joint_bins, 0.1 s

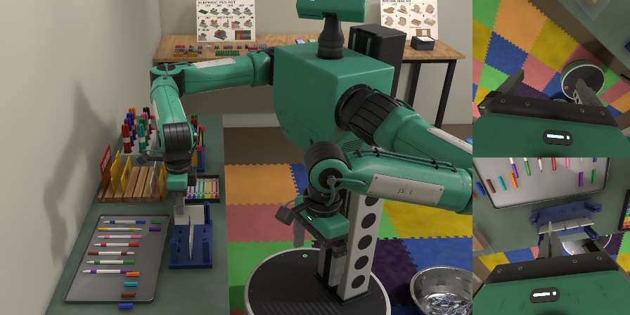R joints 91 3 -92 81 -89 89 -77, 572 110 156, 0 -1 -100, -42 -91 0, 3. L joints 132 89 -119 113 96 -102 25, 436 517 250, 0 0 -100, 0 -100 0, 110. Torso joints 583. Base. Camera 879 1067 850, -39 -79 -48, -90 44 0

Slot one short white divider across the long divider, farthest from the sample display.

128 127 128 127 128 128 128 1 128 128 128 128 128 128 128 255 128 128 128 128
